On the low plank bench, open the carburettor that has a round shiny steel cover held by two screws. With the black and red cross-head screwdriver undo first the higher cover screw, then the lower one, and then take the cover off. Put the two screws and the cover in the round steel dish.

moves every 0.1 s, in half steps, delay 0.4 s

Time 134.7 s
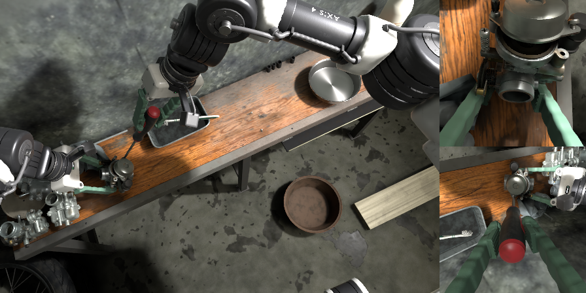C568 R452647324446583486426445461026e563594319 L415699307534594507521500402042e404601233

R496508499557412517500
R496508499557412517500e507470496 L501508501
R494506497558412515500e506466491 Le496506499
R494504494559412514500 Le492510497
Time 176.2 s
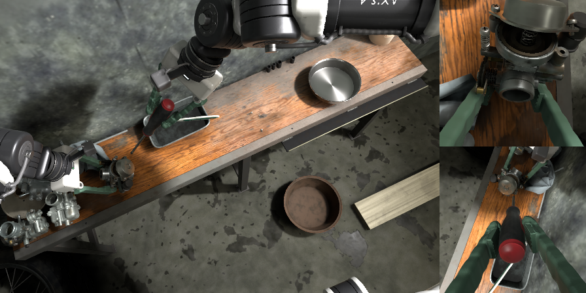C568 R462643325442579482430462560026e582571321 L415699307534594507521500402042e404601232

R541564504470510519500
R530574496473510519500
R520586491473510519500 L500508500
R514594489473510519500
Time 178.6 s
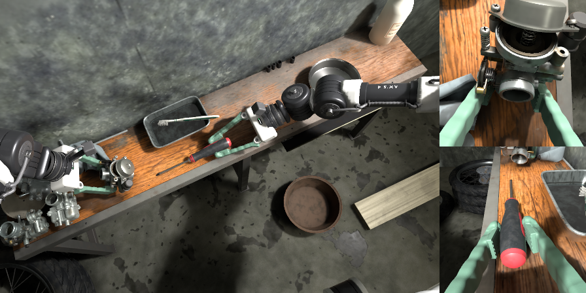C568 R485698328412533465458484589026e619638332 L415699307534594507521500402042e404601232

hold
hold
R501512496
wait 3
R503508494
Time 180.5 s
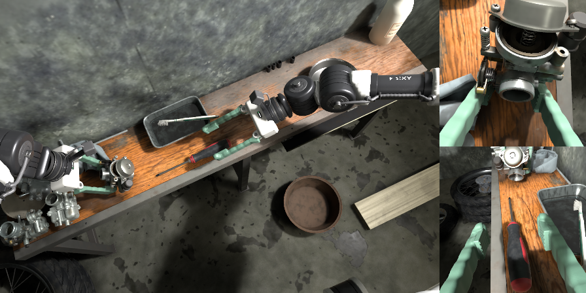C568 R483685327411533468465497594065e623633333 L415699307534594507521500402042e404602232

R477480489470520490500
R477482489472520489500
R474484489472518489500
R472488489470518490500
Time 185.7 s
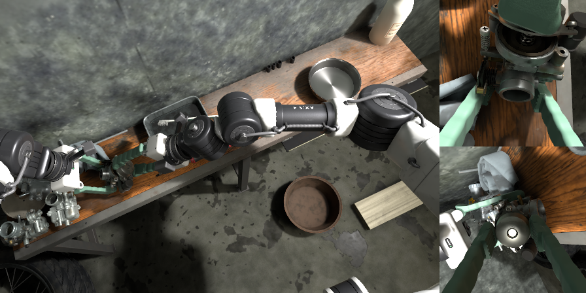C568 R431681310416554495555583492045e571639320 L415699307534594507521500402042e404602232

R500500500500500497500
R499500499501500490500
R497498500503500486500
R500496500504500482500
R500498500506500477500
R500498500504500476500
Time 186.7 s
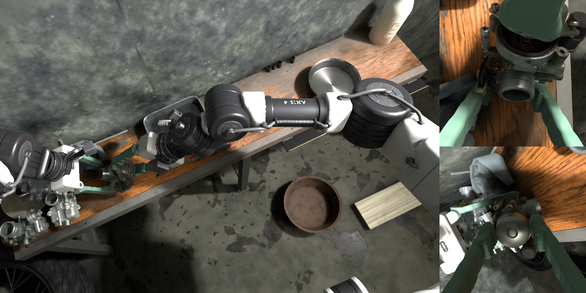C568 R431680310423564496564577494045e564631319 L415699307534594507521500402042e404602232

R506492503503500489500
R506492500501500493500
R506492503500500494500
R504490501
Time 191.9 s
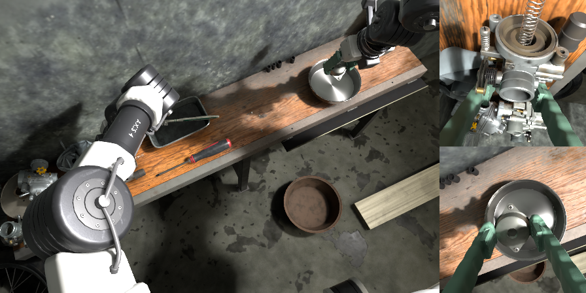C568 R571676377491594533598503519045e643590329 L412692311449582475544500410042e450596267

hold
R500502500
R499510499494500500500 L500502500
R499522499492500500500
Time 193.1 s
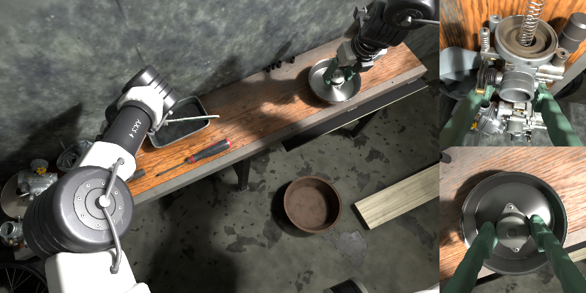C568 R573692378493598517598504519045e640597331 L412692311449582475545501410042e451596267

R500520500
R500524500500500500515 L501504501499500501512
hold
hold
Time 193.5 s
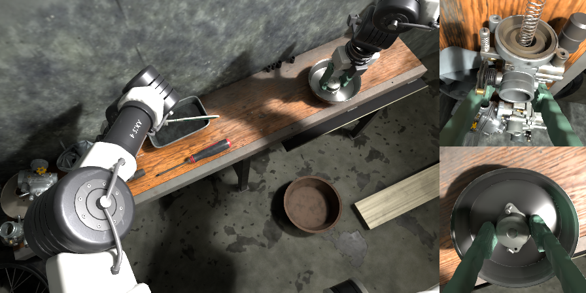C568 R573698378493599512598505518045e637600332 L412692311448582475545501411042e451596267

hold
hold
hold
hold
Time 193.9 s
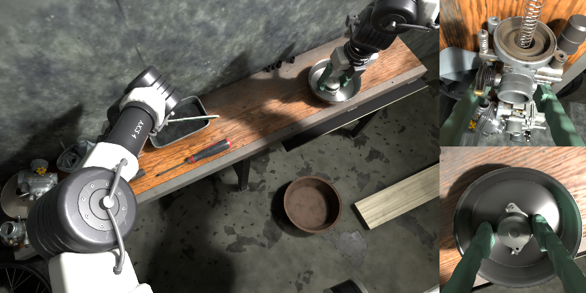C568 R572698378493599512598504519056e636601333 L412693311448582475545501411054e451597268

hold
hold
hold
L501502504
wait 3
R513520501 L500498503501500496500
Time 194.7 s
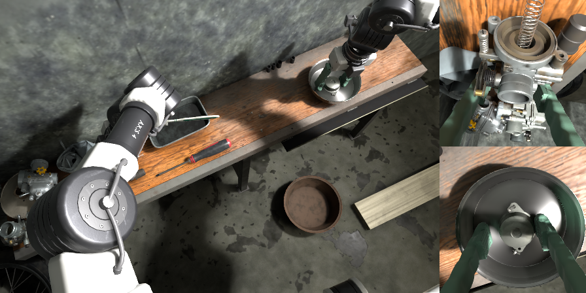C568 R571698378494599512598504518059e635600333 L412693311448582475545501411054e451597268

R513516501 L500492503503500492500
R510510501 L499484501506500489500
R508500500 L501474501508500483500e456454473
R506486500 L503464500511500477500e449444463
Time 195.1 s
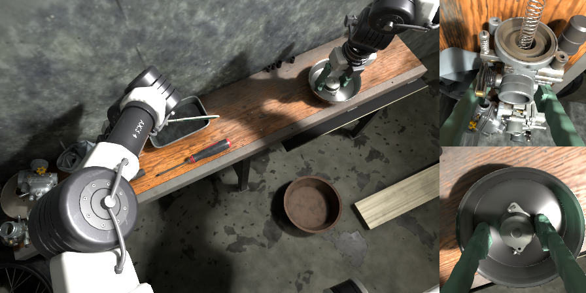C568 R571698378494599512598504518059e635600333 L412693311448582475545501411054e452597268

R501470499 L504456499513500473500
R497454497 L503450497515500473500
R500450494501500501500 L504452496515500476500
R501444496506500503500 L507454493521500482500
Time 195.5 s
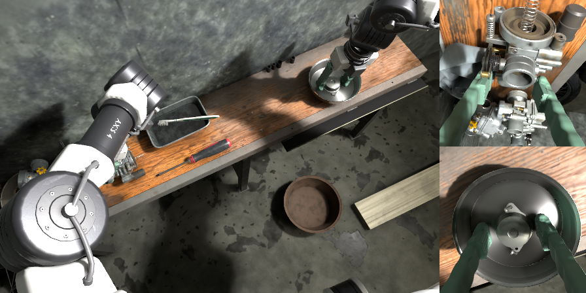C568 R572698378494599512598504518060e636600333 L412689311455587478545501411054e445591264

R503440492510500501500 L510456487525502489500
R503442489516500501500 L510458484528502494500
R504448487520500503500 L510462484531502497500
R507452487523500506500 L511462483531504497500e436490411
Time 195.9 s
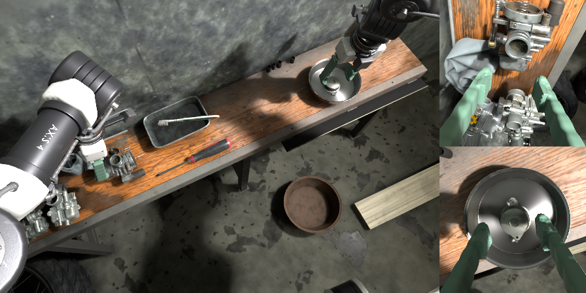C568 R573689377493599512598505518060e638595331 L413679311472595488544502410054e431579253

R506454486523500506500e541486481 L511462483530504498500e440508415
R507462487520502503500 L508468486525502500500e452512430
R504468490514502503500 L507476490521502498500e464512448
R501484496507500501500 L504486496e479510470
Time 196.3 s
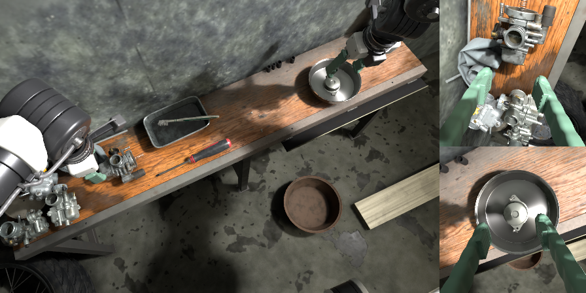C568 R573675375490596526598505519060e645590328 L415669307478597513543522412054e415571234

R500496500
R499502501500500500500
R500502500
hold
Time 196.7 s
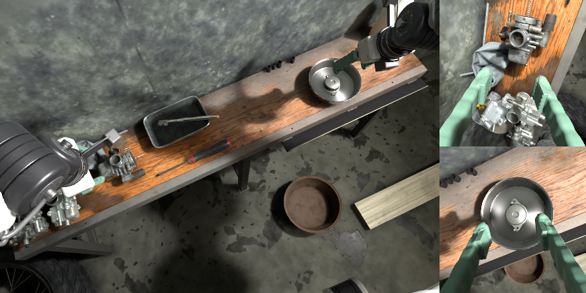C568 R575668372488592538598505519060e652588325 L417662305478593530542536417054e404573219

hold
L500502500
L500502497
hold
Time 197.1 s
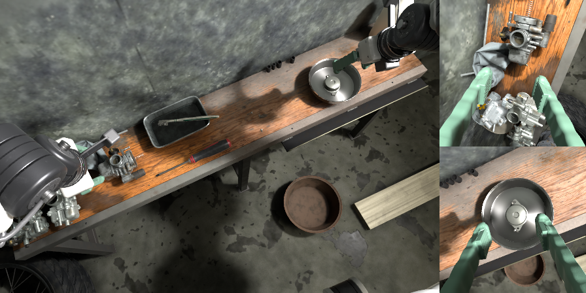C568 R574667372488591539598505519060e652588325 L417662305479593531542537417054e403573218

R501500501 L499500499
hold
hold
hold
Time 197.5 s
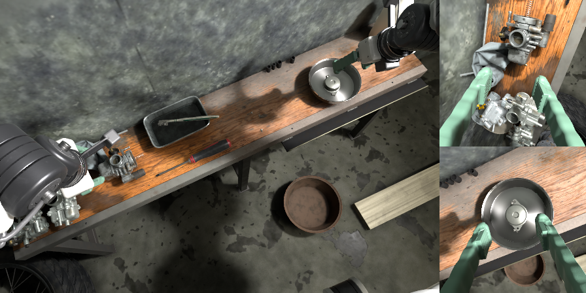C568 R575667372488591539598505519060e652588325 L417662304479593530542537417054e403573218

hold
hold
hold
hold
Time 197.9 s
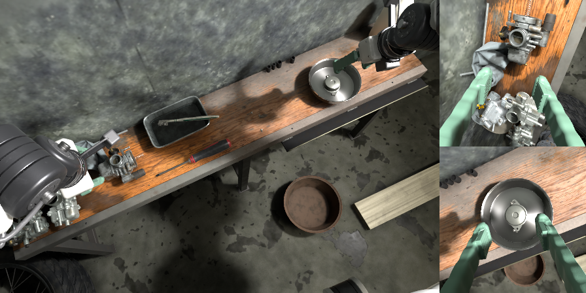C568 R575667372488591539598505519060e652588325 L417662304479593530542537417054e403573218

hold
hold
hold
hold
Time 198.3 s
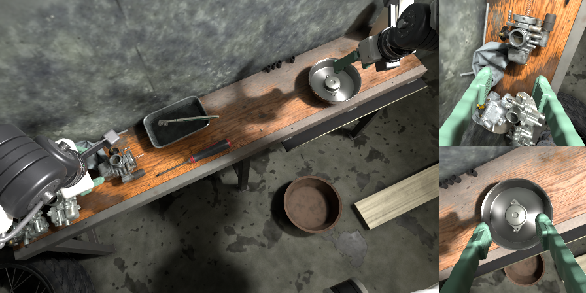C568 R575667372488591539598505519060e652588325 L417662304479593530542537417054e403573218

hold
hold
hold
hold
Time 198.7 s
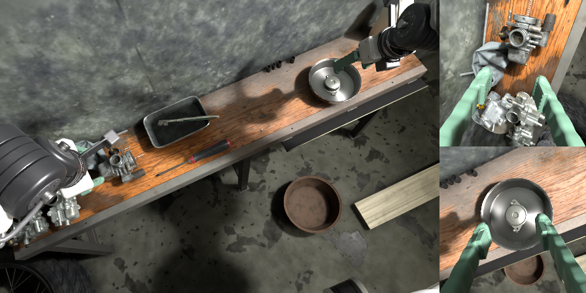C568 R575667372488591539598505519060e652588325 L417662304479593530542537417054e403573218

done
